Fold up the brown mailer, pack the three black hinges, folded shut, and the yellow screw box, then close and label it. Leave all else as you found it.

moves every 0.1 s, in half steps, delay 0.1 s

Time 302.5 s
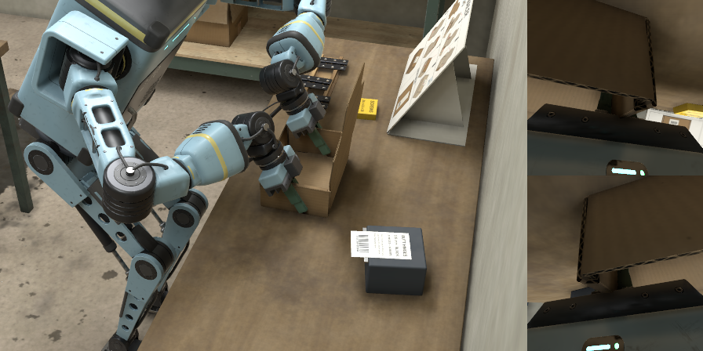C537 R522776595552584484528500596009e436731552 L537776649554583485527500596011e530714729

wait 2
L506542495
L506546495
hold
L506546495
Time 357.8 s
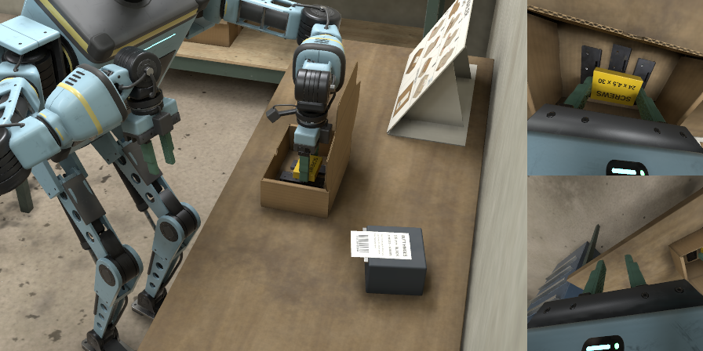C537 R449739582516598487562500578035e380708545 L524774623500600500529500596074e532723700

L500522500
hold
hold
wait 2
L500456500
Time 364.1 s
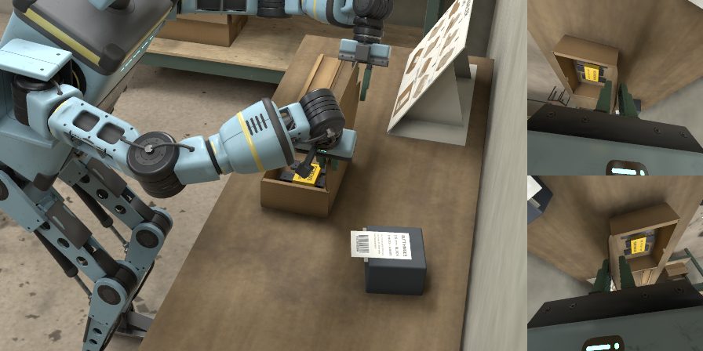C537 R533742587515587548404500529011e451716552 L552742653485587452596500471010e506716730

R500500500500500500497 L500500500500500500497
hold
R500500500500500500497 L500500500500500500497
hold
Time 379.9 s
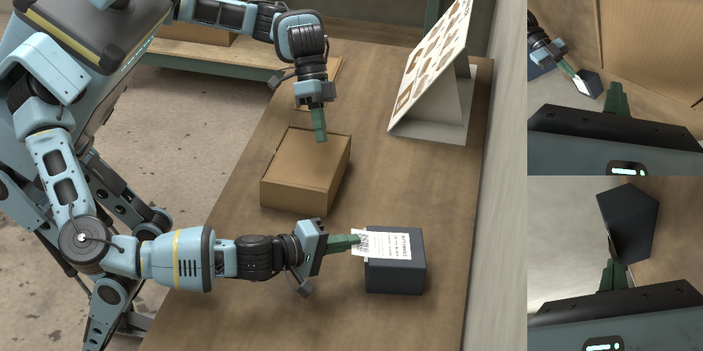C537 R545760550593513535486599501000e417754539 L530745614516580442543547577000e504727717

R500498500500500498500e504528522
Re505530526
Re507530527
Re509530529
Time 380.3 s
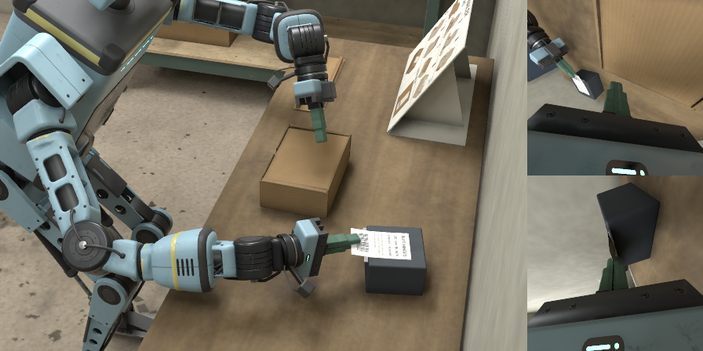C537 R545760550593513536486599500000e418761544 L530745614516580443543547577000e504727717

R500492500e508520523
R500474500e505502506
R499452506
R492430517500502502500
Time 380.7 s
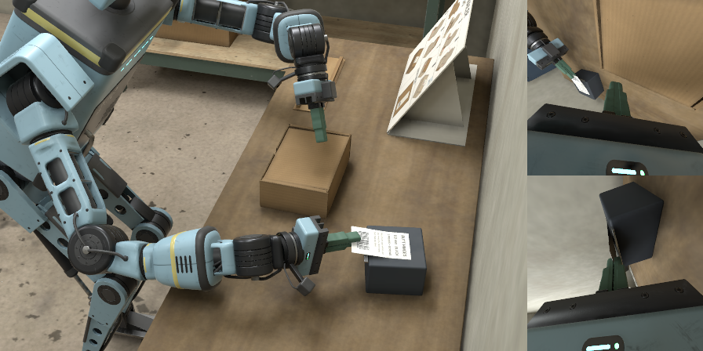C537 R545758550593512536486599501000e419763547 L530745614516580442543547577000e504726717

R482432538500504502500
R470464565500506502500
R462494586500508502500
R459502592502508500500e472540519
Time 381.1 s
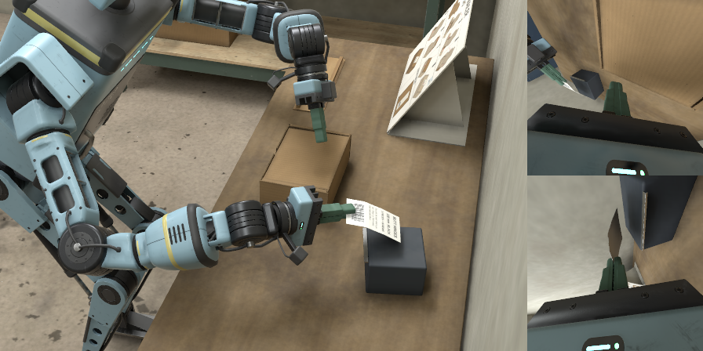C537 R541746558593514533485599501000e415759541 L530745614516580442543547577000e504727717

R457502593502508500500e480560544
R459504590500508502500e488566559
R459502589500510500500
R459504589500510500500
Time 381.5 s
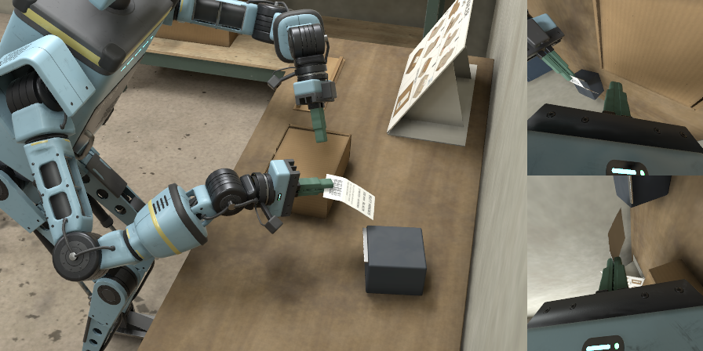C537 R531746581595514526484599502000e410773553 L530745614516580442543547577000e504727717

R460502588500508500500
R460502588500508502500
R459504589500510502500
R459504589500510502500
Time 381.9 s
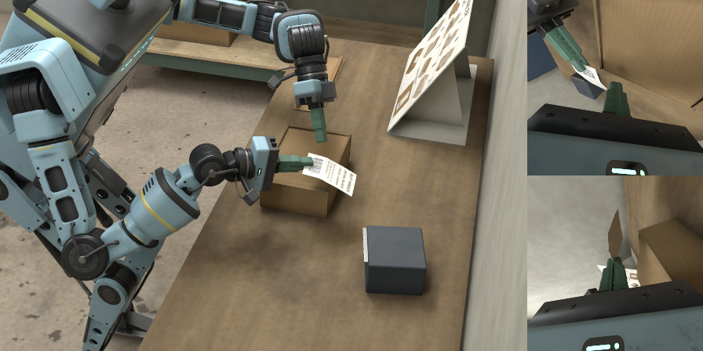C537 R523747598597515521484599503000e409782566 L530745614516580443543547577000e504727717

R459504590500508500500e490538599
R461504590500508500500
R467502572500508502500
R483500536
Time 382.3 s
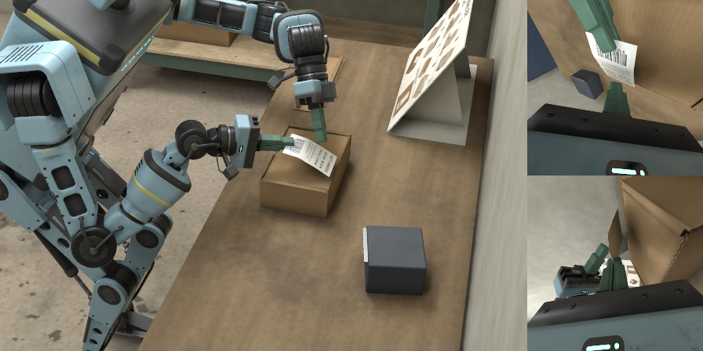C537 R513748620598516514484599505000e406791591 L530745614516580443543547577000e504727717

R497500508500500500500
hold
hold
hold
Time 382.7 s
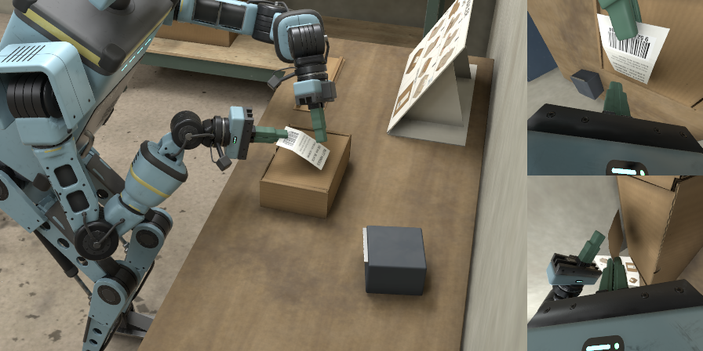C537 R512748623598516513483598505000e406791592 L530745614516580443543547577000e505727717

R502528500500498500500 L508532497
R504552502500496500500 L516562494
R502550502500496500500 L514562495
R500532500 L508542499
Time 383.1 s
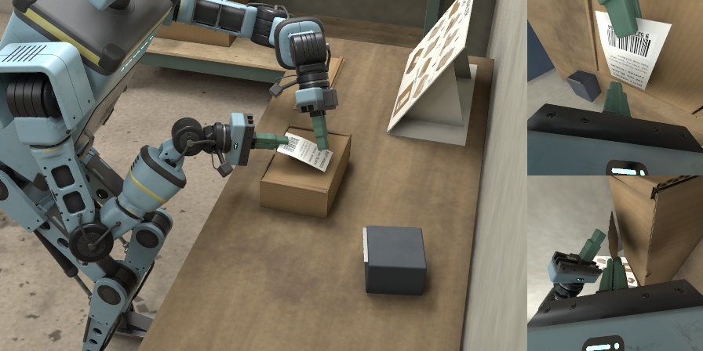C537 R513753623598516514483598505000e403792591 L532752614516580443543547577000e504730717

R500516500 L502532500
R500506500 L500526500
L500514500
hold
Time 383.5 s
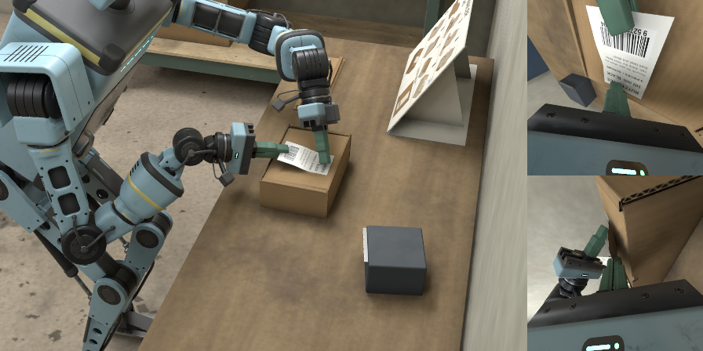C537 R513758623598516515483599505000e400792590 L533759613516580442543547577000e503734717

hold
R500500500500500500510 L500510500
R500498500500500500509
L500512500
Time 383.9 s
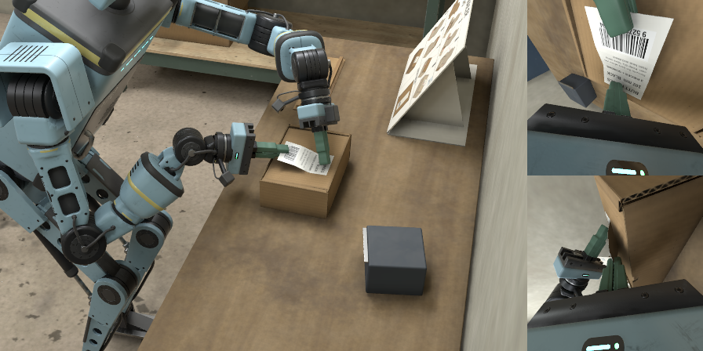C537 R513758623598516515483598504008e400792590 L533759613516580442544547577000e503734717

R496500500
R476498496
R453492489 L500508500
R444486477498506498500 L500496500
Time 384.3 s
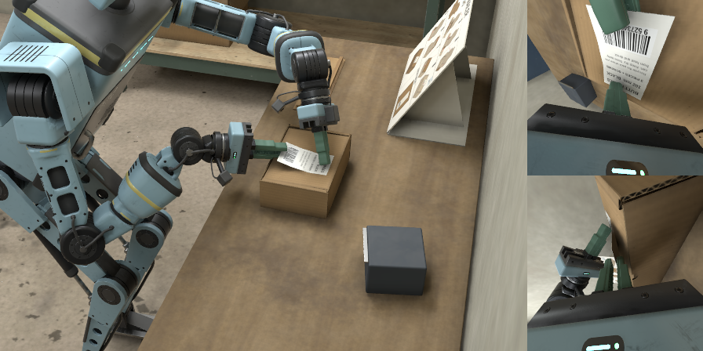C537 R510757623598516515483598504008e398793589 L533759613516580442544547577000e503735717

R450480463495516492500 L494484503
R469466433492532485500e456508543 L465484512e504492518
R487456405488548479500e468508567 L440494520e501502532
R492452394486556475500e484506580 L453514515
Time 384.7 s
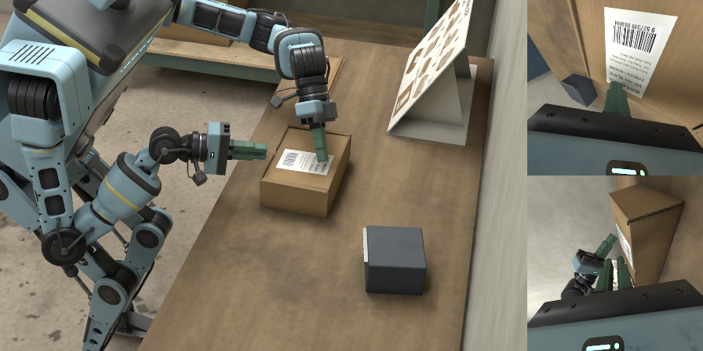C537 R500753614599511502489599503008e388794592 L530757614516580442543547577000e503733718

R492454398486556477500e496502579 L482528506
R496472436490536485500 L500522500
R500490478 L502508500
R502500496 L502496500
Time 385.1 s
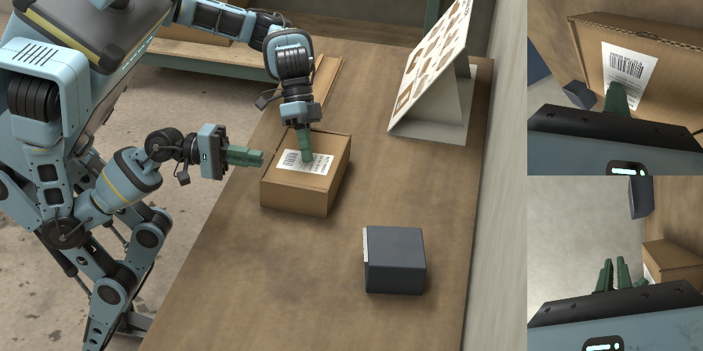C537 R498744595594494467505600494008e386795606 L524760616516580442544547577000e502736722

L496484500
L467484509
L439494518
L453514515
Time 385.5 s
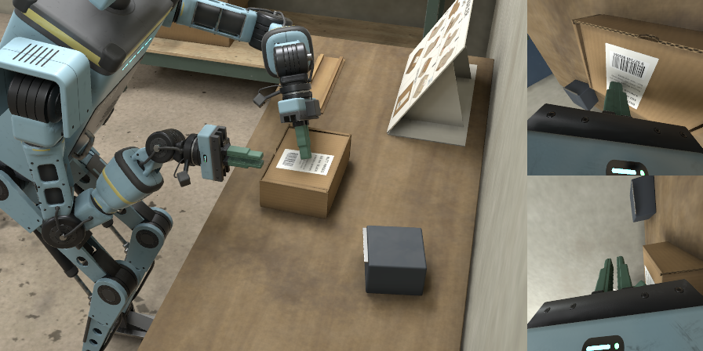C537 R499744594594494467505600494008e386795606 L521757617516580442543547577000e503735722

L484526506
L498520500
L500510500
hold
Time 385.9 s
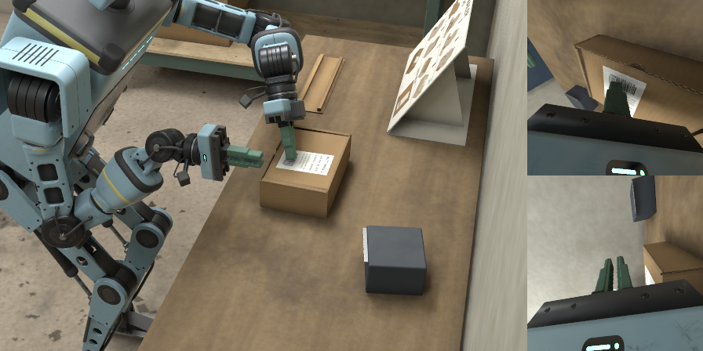C537 R498744595594494467505600494008e386795606 L515760619517580442544547577000e502738725

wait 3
R502500498
hold
R502500498
hold
hold
R502500500500500500521 L502496500
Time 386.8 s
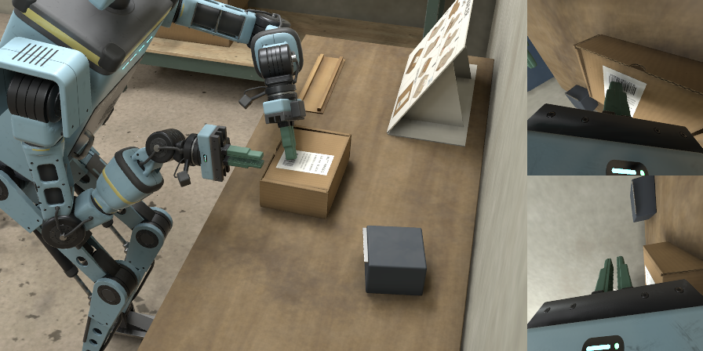C537 R499744594594494467505600494008e386795606 L515760619517580442544547577000e502738725

L502478500
L500444502e512464495
L499420506500500500530e514450497
L500418522
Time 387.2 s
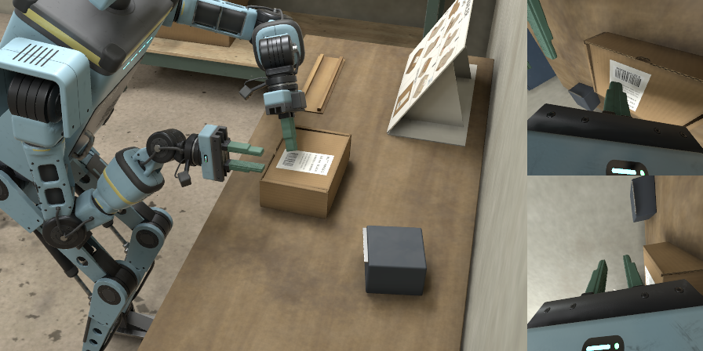C537 R499744594594494467505600494029e386795606 L515752619516580442543547577000e503734724

L502424540
L506432556
L508440558
L504464536
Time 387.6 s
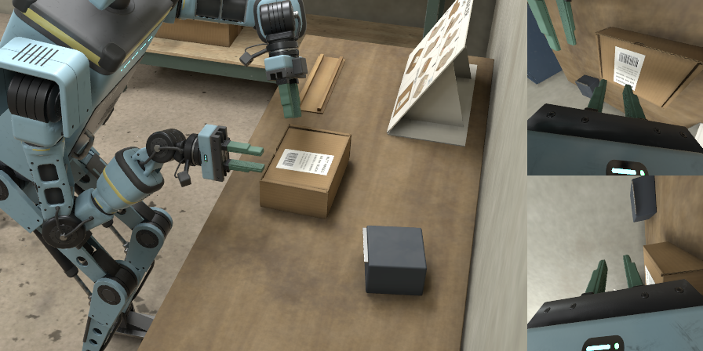C537 R499744594594494467505600494029e386795606 L515736629516580442543547577030e505726729

hold
L500500500
hold
hold
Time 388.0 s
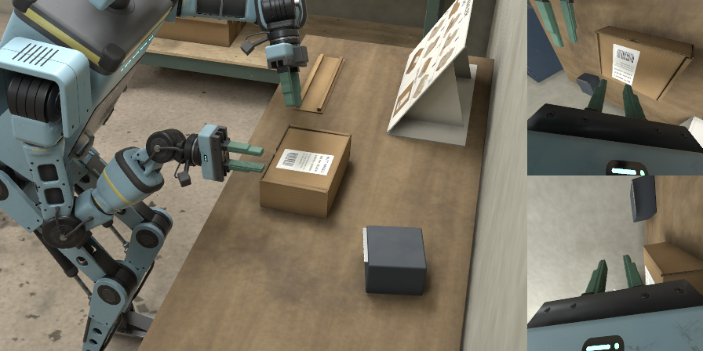C537 R499744594594494467505600494029e386795606 L515733632516580442543547577030e505724733

hold
hold
hold
hold
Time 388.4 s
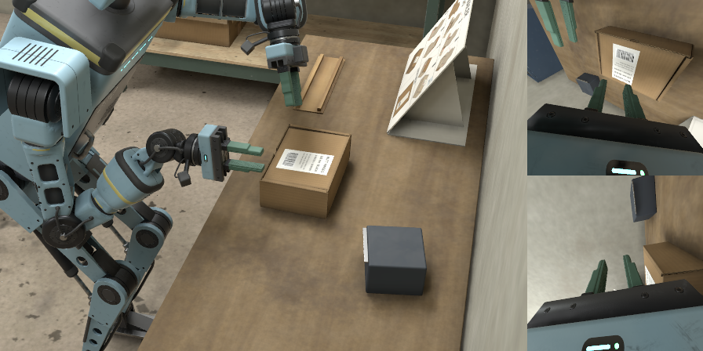C537 R499744594594494467505600494029e386795606 L516733632516580442543547577030e505724733

hold
hold
